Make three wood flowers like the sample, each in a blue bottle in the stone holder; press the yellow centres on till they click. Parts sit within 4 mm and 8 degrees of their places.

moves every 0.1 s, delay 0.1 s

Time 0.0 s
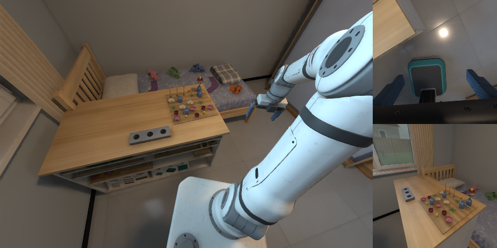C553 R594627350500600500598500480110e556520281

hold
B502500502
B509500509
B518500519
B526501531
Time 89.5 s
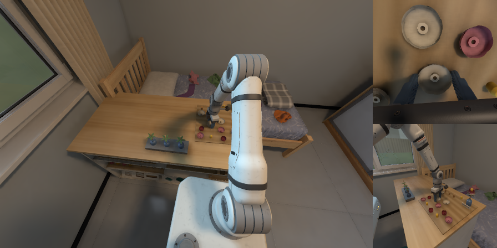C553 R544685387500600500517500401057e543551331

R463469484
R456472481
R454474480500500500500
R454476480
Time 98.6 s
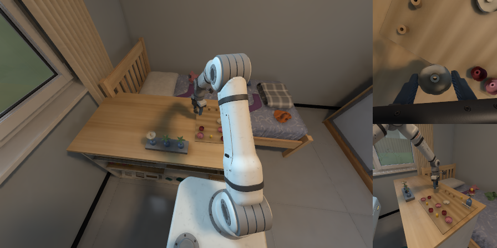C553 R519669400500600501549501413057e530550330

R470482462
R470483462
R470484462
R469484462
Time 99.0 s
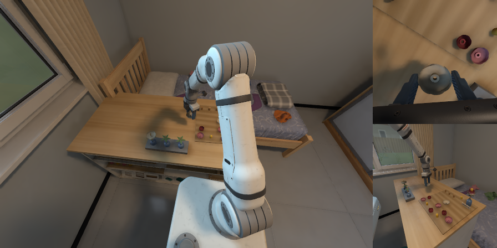C553 R506661384500600501549501413057e524540318

R469485462
R470486462
R470487462
R469487461
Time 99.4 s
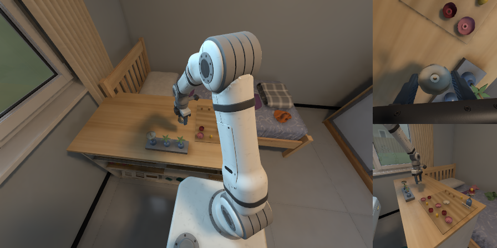C553 R494656370500600500549500413057e520534309

R468489461
R470491462
R475496469
R482501477
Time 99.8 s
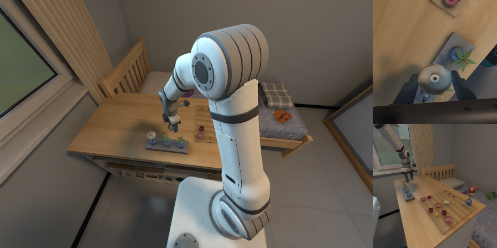C553 R480652353500600501549500413057e515528297

R490502488
hold
R500500500
hold
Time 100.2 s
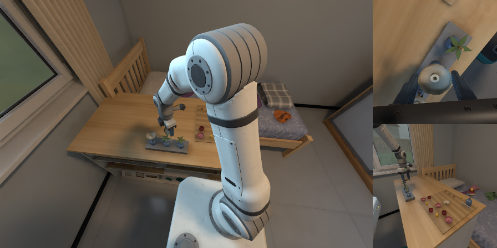C553 R477652350500600500549500413057e514528295

R499500499
R495501497
R491502494
R488503493
R487504492
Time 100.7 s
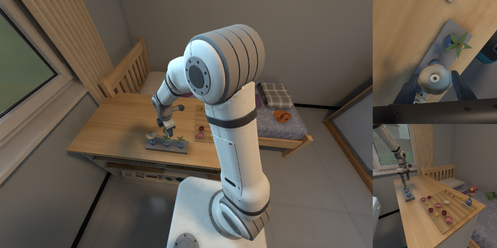C553 R475653348500600500549500413057e512529295

R490504494
R494505497
R497505499
R499505500
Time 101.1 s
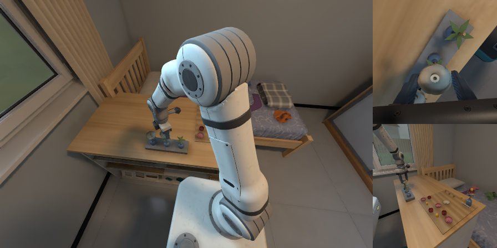C553 R471655346500600500549500413057e510530295

R500505500
R501505500
hold
R500501500
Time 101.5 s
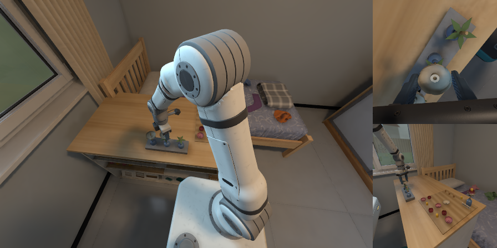C553 R471657346500600500549500413057e509530296

hold
hold
R500511500
R500520499500500500511
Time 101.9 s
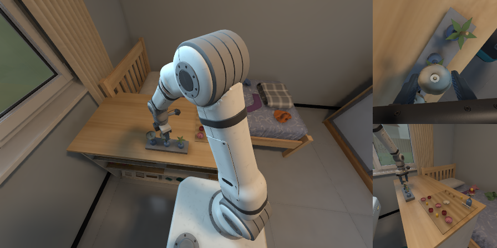C553 R471659346500600500549500413057e508531298

R500516500
R500506500
hold
hold
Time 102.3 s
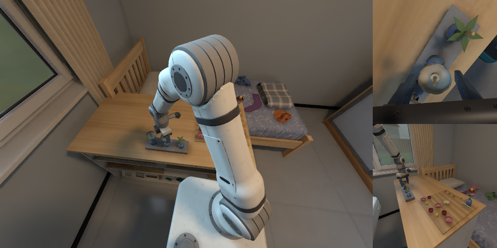C553 R471663346500600500549500413068e507533300

hold
hold
hold
hold
R500486500
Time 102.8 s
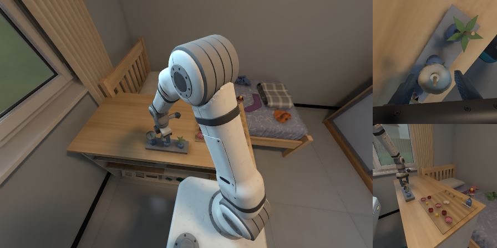C553 R471663346500600500549500413068e507533299

R503473501500500500504
R516468508
R531474517
R542487524
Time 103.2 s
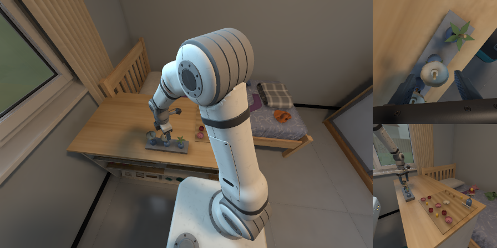C553 R475653348500600500549500413072e515528295

R548499525
R549506526
R549510526
R549512526
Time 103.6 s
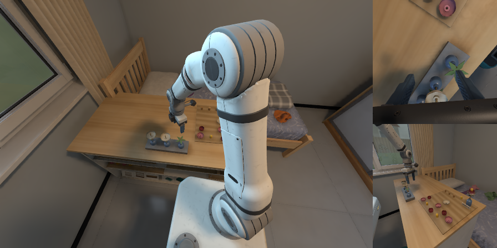C553 R495653359499600500549500413072e523528300

R549514525
R548515525
R548516525
R548517526
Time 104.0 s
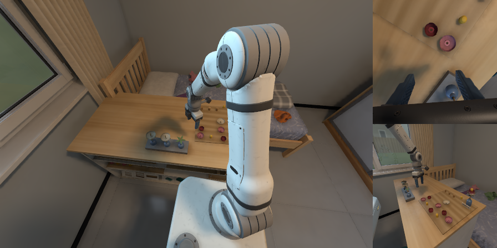C553 R514658368499600500549500413072e529531307

R547518525
R547518525
R546519525
R546520524
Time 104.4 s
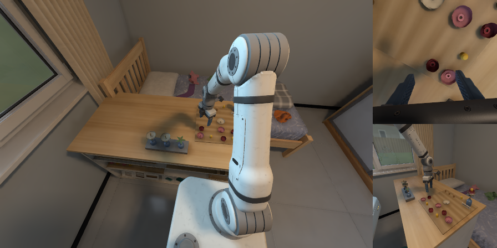C553 R537666379499600500549500413072e541539319

R546521524
R546522524
R544523523
R535522519
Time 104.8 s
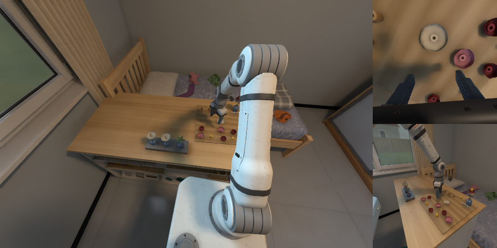C553 R556675389499600500549500413072e551549329

R525519513
R513511507
R505504502
hold
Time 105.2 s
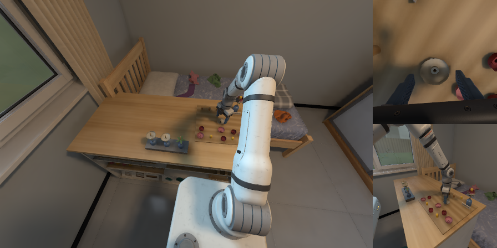C553 R566682394499600500549500413072e555554333

hold
hold
R499510500
R499519500500500500460
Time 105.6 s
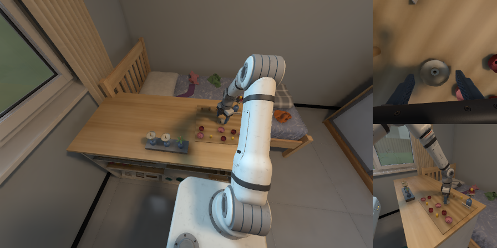C553 R566682394500600500549500413072e555555334

R500517500500500500460
R500508501500500500460
R500502500500500500460
R500501499500500500490
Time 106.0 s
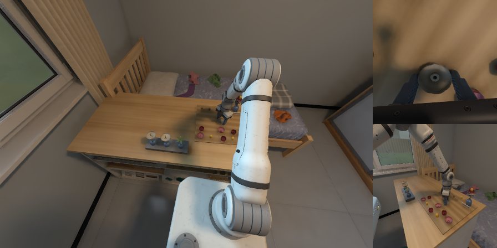C553 R566688394500600500549500413057e556558336

R500501499500499500490
R500501499500500500490
hold
hold
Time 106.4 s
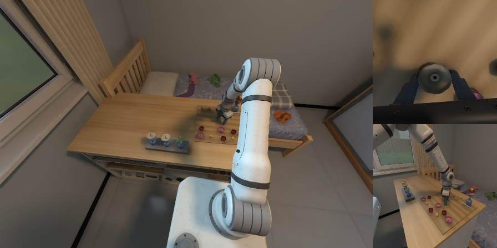C553 R566688394500600501549501413057e556558336

hold
hold
R497490497
R492478494
R481470486
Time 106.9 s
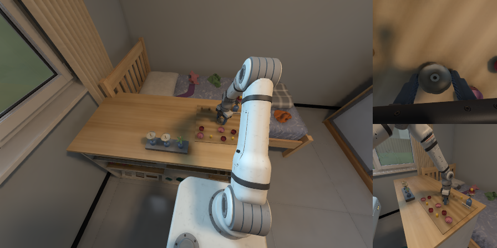C553 R564684393500600500549500413057e554554333

R470470478
R464472473
R462474472
R461477471
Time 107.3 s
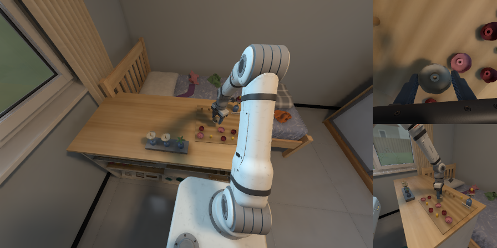C553 R552673384500600501549501413057e548545326

R461478471
R460479470
R460480470
R460481470
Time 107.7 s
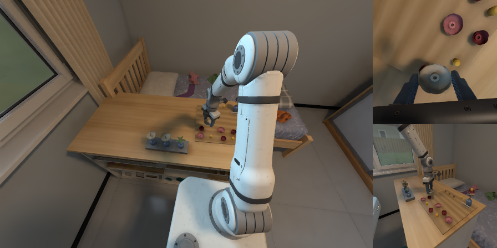C553 R533663371500600501549500413057e537533311

R460481470
R459482470
R459484470
R458485470
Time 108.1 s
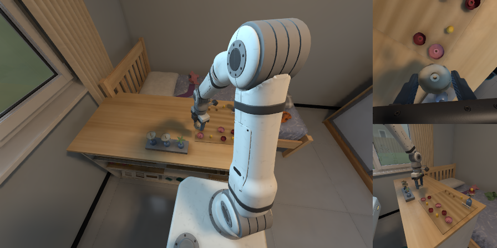C553 R515655358500600501549500413057e530526299

R459487470
R466493475
R475499481
R486501491
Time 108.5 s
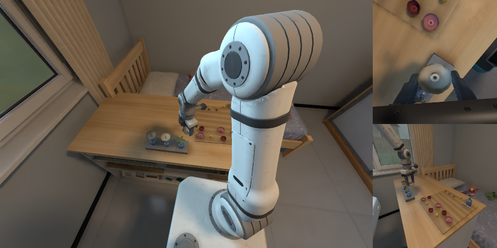C553 R501652348500600500549500413057e525524292

R495500497
hold
hold
R495501497
